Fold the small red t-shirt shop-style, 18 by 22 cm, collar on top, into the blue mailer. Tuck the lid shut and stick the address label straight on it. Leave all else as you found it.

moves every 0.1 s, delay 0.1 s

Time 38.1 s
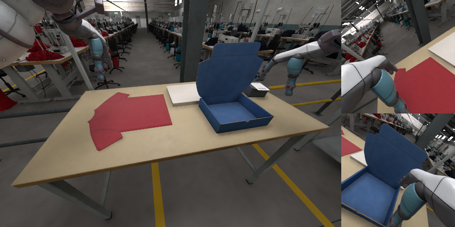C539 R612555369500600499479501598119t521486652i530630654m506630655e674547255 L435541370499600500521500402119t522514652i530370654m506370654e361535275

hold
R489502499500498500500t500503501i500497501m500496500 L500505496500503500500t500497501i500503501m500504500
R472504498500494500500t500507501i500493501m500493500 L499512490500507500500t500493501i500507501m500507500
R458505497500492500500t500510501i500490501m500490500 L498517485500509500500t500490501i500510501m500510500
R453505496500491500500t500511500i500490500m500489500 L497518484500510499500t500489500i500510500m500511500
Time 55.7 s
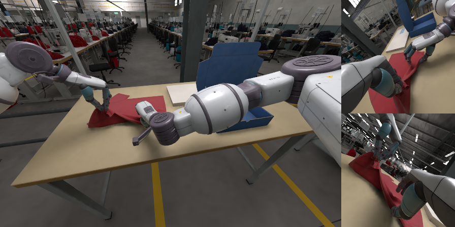C539 R466599360472583548459444572050t521523654i530593655m506593655e602536335 L425578358499600500432500426000t519451653i531437655m507437654e346556250

hold
hold
R501500500
R504501502
R507501505
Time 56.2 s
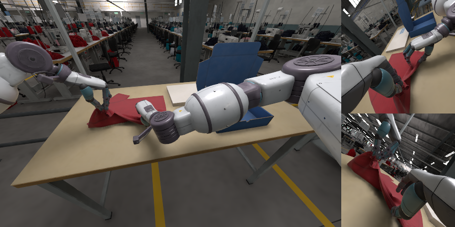C539 R466599361472583548459444572050t521523654i530593655m506593655e602536335 L425578358499600500432500426000t519451653i531437655m507437654e346556250

R508501506
R508500507500499500500
R508500506
R509500506
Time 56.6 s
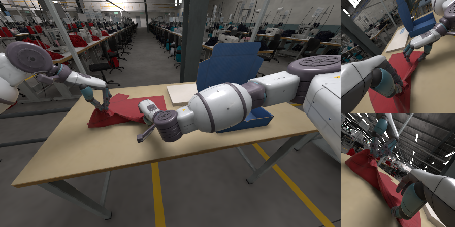C539 R469599363472583548459444572050t521523654i530593655m506593655e606536333 L425578358500600500432500426000t519451653i531437655m507437654e346556250

R509501505
R509500504
R509500502
R509500502
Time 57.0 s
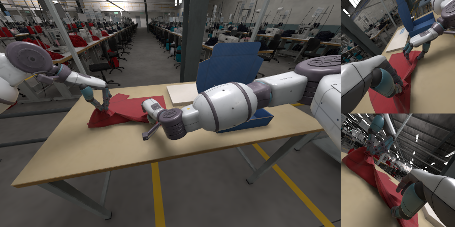C539 R472599365472583548458444572050t521523654i530593655m506593655e610535331 L425578358500600500432500426000t519451653i531437655m507437654e346556250

R509500503
R509500503
R509500502
R509500502
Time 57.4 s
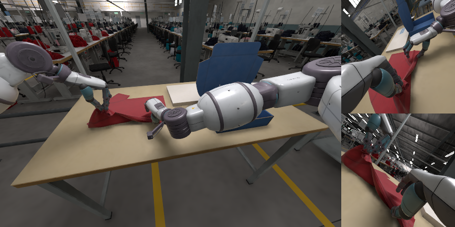C539 R476599366472583548458444572050t521523654i530593655m506593655e614535329 L425578358500600500432500426000t519451653i531437655m507437654e346556250

hold
hold
R500500500
hold
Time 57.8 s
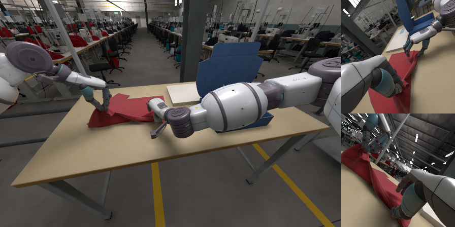C539 R478599367472583548458444572050t521523654i530593655m506593655e616535328 L425578358499600500432500426000t519451653i531437655m507437654e346556250

hold
hold
R500501500499501499500t500502500i500498500m500498500
R501502499498501498500t500506500i500495500m500494500
R501502499497501498500t500509500i500492500m500491500
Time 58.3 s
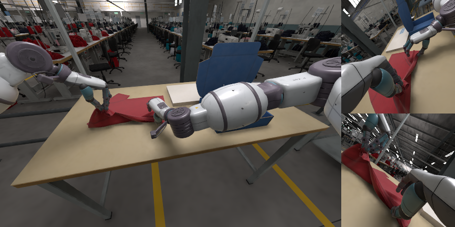C539 R478599367472583548458445572049t521523654i530592655m506593655e616535328 L425578358499600500432500426000t519451653i531437655m507437654e346556250

R501502498496501498500t500511500i500490500m500489500
R500502499496501498500t500511500i500489500m500494500
R500502499497501498500t500505500i500495500m500494500
R500502499497502498500t500504500i500496500m500496500
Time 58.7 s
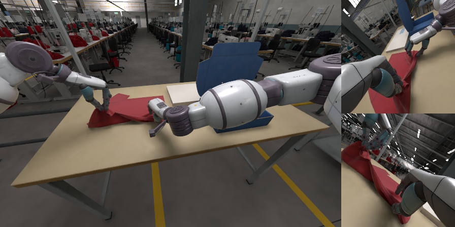C539 R479600366476586544458450575026t522535654i530581655m506582655e615532329 L425578358499600500432500426000t519451653i531437655m507437654e346556250

R501501499496502498500t500504498i500497499m500496499
R501501499496501498500t500502500i500498500
R501502499496501498500m500499500
R501502499497501498500
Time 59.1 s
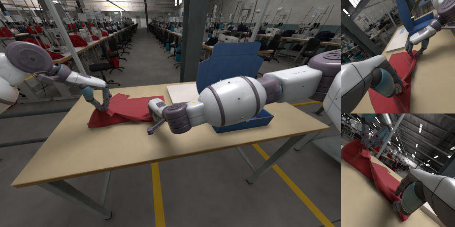C539 R479601366479589540458455579017t522540653i530577654m506577654e613530329 L425578358499600500432500426000t519451653i531437655m507437654e346556250

R501502499496502498500
R500501500494502497500
R499500501492502496500
R498500502490501496500
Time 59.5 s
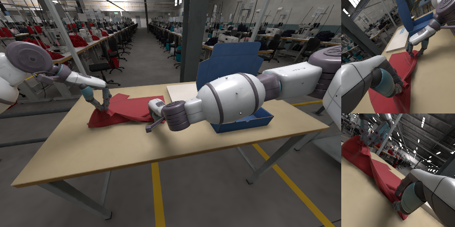C539 R480602365483592535459461582018t522539654i530577655m506577655e612528330 L425578358499600500432500426000t519451653i531437655m507437654e346556250

R498501503490501496500e492489502
R499501503490502495500
R499501502490502495500
R499500503490502495500
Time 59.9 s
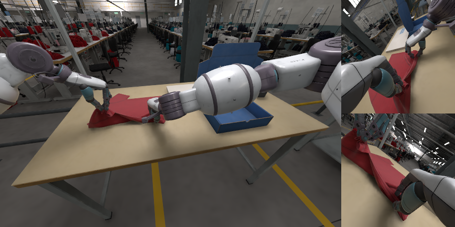C539 R480603366490597522458476588018t522539654i530577655m506577655e608523331 L425578358499600500432500426000t519451653i531437655m507437654e346556250

R499500503491502496500
R499500502494501498500
hold
hold
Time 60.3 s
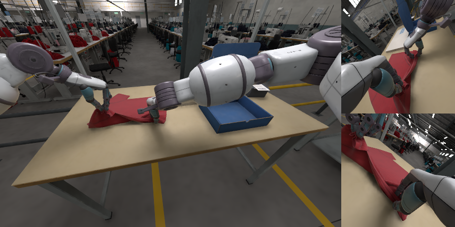C539 R479604366495599510459489591018t522539654i530577655m506577655e605519332 L425578358499600500432500426000t519451653i531437655m507437654e346556250

hold
R500500500500500499500
R500502500498500499500
R499504501496500498500
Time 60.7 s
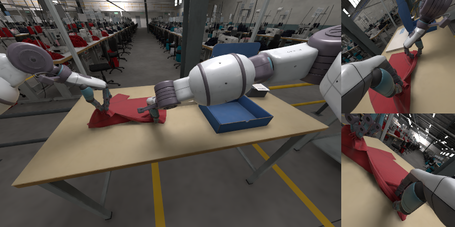C539 R479604366496599510459489591018t522539654i530577655m506577655e604519332 L425578358499600500432500426000t519451653i531437655m507437654e346556250

R500505501495500498500
R500504501496500498500
R500504501497500499500
R500503501t499499500
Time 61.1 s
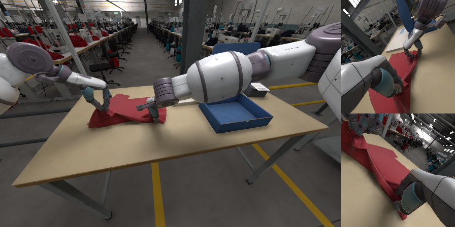C539 R479605366499600504459496591017t522540654i530577655m506577655e603517332 L425578358499600500432500426000t519451653i531437655m507437654e346556250

hold
R500502500t499499499
hold
Rt499498500
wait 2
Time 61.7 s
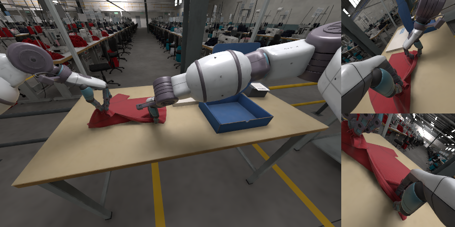C539 R479605366499600503459497591018t521539653i530577655m506577655e602517332 L425578358499600500432500426000t519451653i531437655m507437654e346556250

Rt500502500i500496500m500496500
R500502500t500504500i500495500m500495500
Ri500494500m500495500
R500503500t500504501i500494500m500494500
Rt500504500i500494500m500494500
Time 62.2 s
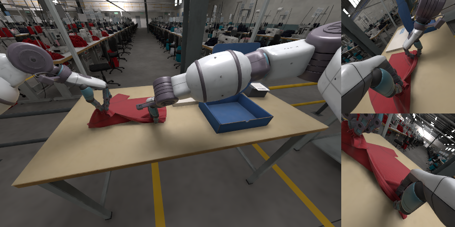C539 R479605366499600503459497591010t521541653i530572655m506572655e602517332 L425578358499600500432500426000t519451653i531437655m507437654e346556250

Rt500505500i500493500m500494500
R500503501t500507499i500493499m500494499
Ri500493499m500494500
Rt500507500m500494500
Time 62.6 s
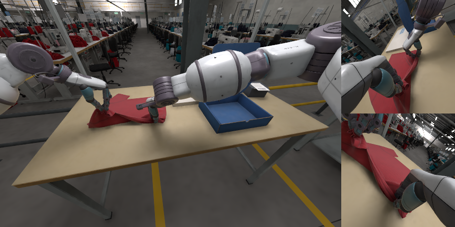C539 R479605366499600503459497591001t521544654i530565655m506565655e602517332 L425578358499600500432500426000t519451653i531437655m507437654e346556250

Rt501507498i500495498m500498499
Rt502520493i499486495m500494496
R500502501t503532487i499479491m501489494
R500502501t504535485i498476489m501488494
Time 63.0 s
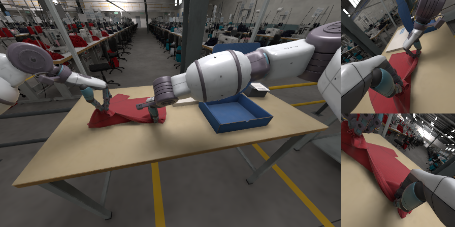C539 R479605366499600503459497591000t521546654i530564655m506563654e602517333 L425578358499600500432500426000t519451653i531437655m507437654e346556250

Rt504535486
Ri500478490
R500503500
hold
hold
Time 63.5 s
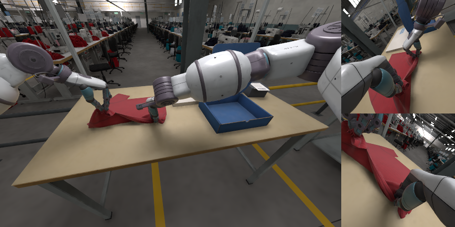C539 R479605366499600503459497591000t521547654i531562655m506561654e602517332 L425578358499600500432500426000t519451653i531437655m507437654e346556250

hold
hold
R500502500
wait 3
R502499501 L500500501
R503495502 L500501503
R504493502500501500500 L500501503499501499500
R503491502 L501500503
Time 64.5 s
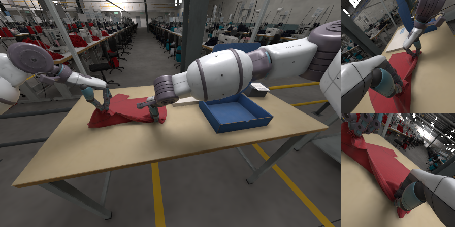C539 R480603367499600503459497591000t521547654i531562655m506561654e603516332 L425578359500600500432500426000t519451653i531437655m507437654e346556250

R503491502 L500500503
R503491502 L501500503
R505493504499500500500 L500501503
R506493506498500500500 L501501504
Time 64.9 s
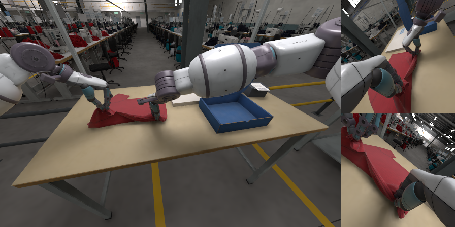C539 R481600367499600503460497591000t521547654i531562655m506561654e604514331 L425578360500600499432500427000t519451653i531437655m507437654e347557251

R507494507497500500500 L500501504
R507494507497500499500 L500501504
R507494508497500499500 L500501504
R506494508497500499500 L500501504
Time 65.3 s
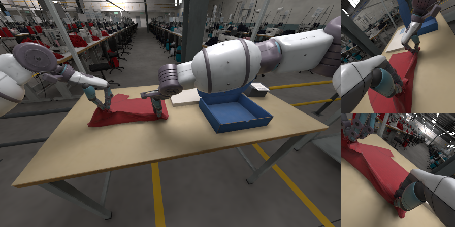C539 R484597370500600499460501592000t521547654i531563655m506561654e606513329 L425579362500600499432500427000t519451653i531437655m507437654e348557252

R506494508497500500500 L500501504
R506495507497500500500 L500501504
R505496504
hold
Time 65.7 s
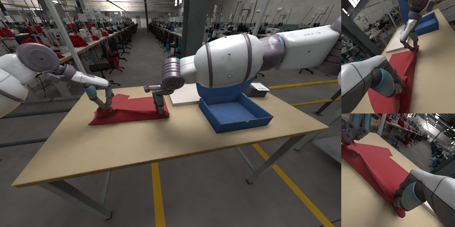C539 R487595373500600495460505591000t521547654i531563655m506561654e608511328 L425579363500600499432500427000t519451653i531437655m507437654e348557254

R500500500
Re499503501
hold
hold
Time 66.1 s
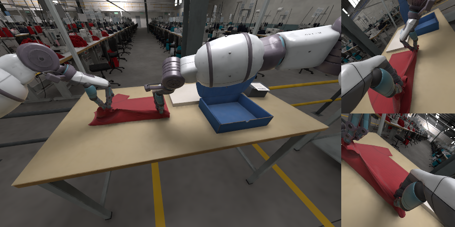C539 R487595373500600495460505591000t521547654i531563655m506561654e608511328 L425579363500600499432500427000t519451653i531437655m507437654e349557254

hold
hold
R500501502499500499500 L499505504499500500500
R499502504497500499500 L498510508497500500500
R499503506495500499500 L497513511495500499500
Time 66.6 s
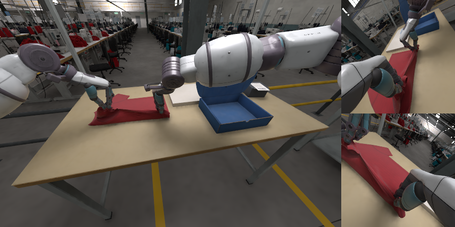C539 R487595374501600494460506591000t521547654i531563655m506561654e608512329 L425580364500600498432499427000t519451653i531437655m507437654e349557255

R500504507495500499500 L497512511495500499500
R500503506496500499500 L497512511496500499500
R499503505496500499500 L498512510496500499500
R499503505496500499500 L498512510496500500500
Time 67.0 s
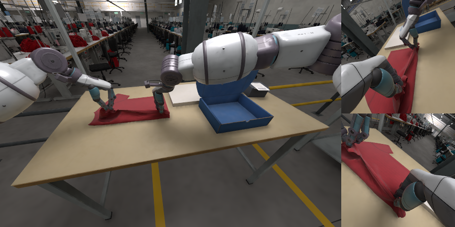C539 R486596376502599487460513591000t521547654i531563655m506561654e606512329 L424585368502600492431495427000t519451653i531437655m507437654e351559259

R499503506496500500500 L497512510496500500500
R500503506496500500500 L497512510495500499500
R500503505496500499500 L497512510495499499500e507500511
R500503505495500499500 L497511511496499500500
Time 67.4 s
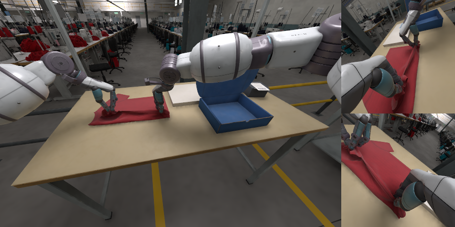C539 R486598378503598481460519590000t521547654i531563655m506561654e604512331 L423590372503599484431491428000t519451653i531437655m507437654e354561263

R499502506495500499500 L497509512496500500500
R499503506495500499500 L497509513496500499500
R499503506495500499500 L497508514496500499500
R499504506495500499500 L496509513495500499500
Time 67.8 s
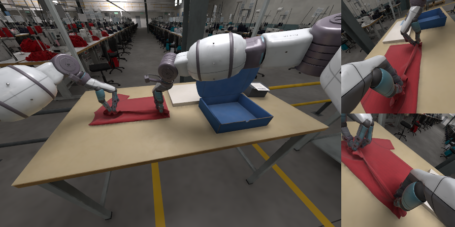C539 R486599380505596474460526588000t521547654i531563655m506561654e601513332 L422594377505598478432487428000t519451653i531437655m507437654e358562269

R499503506495500499500 L497508513495500499500
R499504506495500499500 L497509513496500500500
R499503505495499499500 L497508513496500500500
R499503505495500499500 L496509512496500500500
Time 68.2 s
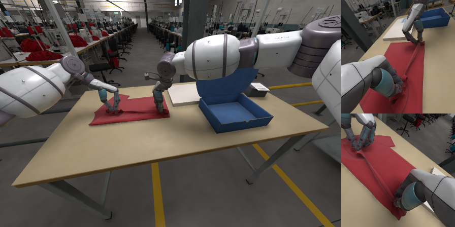C539 R485600382506594467461533586000t521548654i531563655m506561654e598515334 L421598382506596472431483429000t519452653i531437655m507437654e363562275

R499503505495500499500 L497508512496500499500
R500502503 L498505507
L500501503499500500500
hold
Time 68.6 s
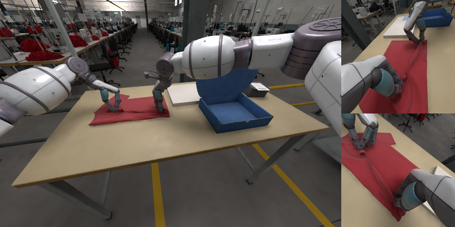C539 R485601383508592462461538584000t521548654i531563655m506561654e595516335 L420601385507594467431481430000t519452653i531437655m507437654e367563280

hold
hold
R500501501
hold
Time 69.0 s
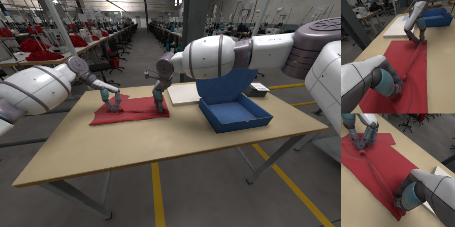C539 R485601383508592462461538584000t521548654i531563655m506561654e595516335 L420600386507594467431481430000t519452653i531437655m507437654e367563280

hold
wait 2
L500501498
L500501495
L500501494
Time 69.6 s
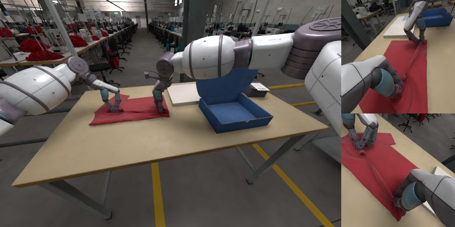C539 R485601383508592462461538584000t521548654i531563655m506561654e595516335 L420600385507594467431481430000t519452653i531437655m507437654e367563280

L501501494
L501502494e495498496
L501502494
L500501494
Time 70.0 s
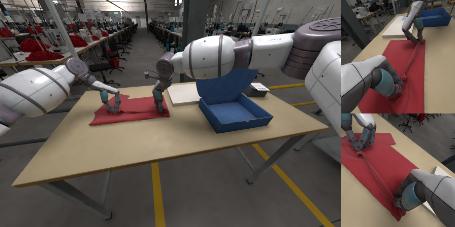C539 R485601383508592462461538584000t521548654i531563655m506561654e595516335 L420601383507594467431481430000t519452653i531437655m507437654e365563278

L500501494
hold
hold
hold
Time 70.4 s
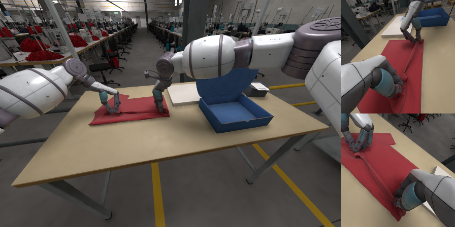C539 R485601383508592462461538584000t521548654i531563655m506561654e595516335 L420601381507594467431481430000t519452653i531437655m507437654e364563276

R500501501 L500501505499500500500
L499500510498500500500
R500501502 L498500513497500500500
Re500504501 L497500513497500499500
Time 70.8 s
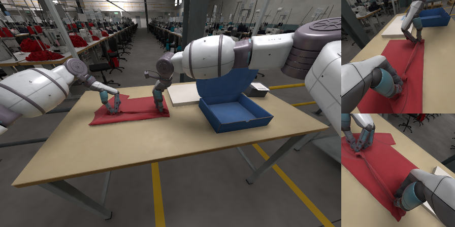C539 R485601383508592462461538584000t521548654i531563655m506561654e595516335 L420601382507594466431480430000t519452653i531437655m507437654e366563278

R500501502 L498501513497500499500
R500501502 L497501513497500500500
R500501502 L498501513498500500500
R500501502e500505501 L498500513498500500500
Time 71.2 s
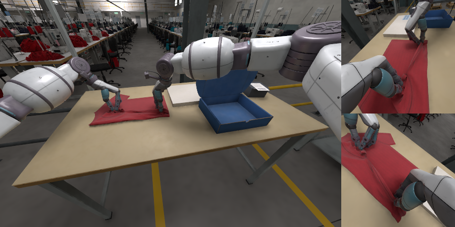C539 R485602384508592462461538584000t521548654i531563655m506561654e595518335 L419602388508592461431477431000t519452653i531437655m507437654e371562284

L499499508
L499500503
hold
hold
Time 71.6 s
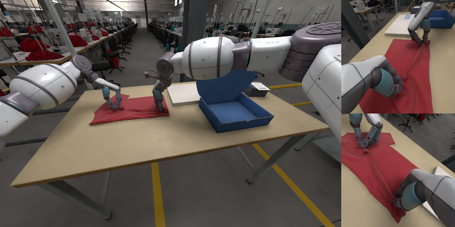C539 R485601384508592462461538584000t521548654i531563655m506561654e595518335 L419600391509591460431476432000t519452653i531437655m507437654e374560287

hold
hold
hold
R500500501
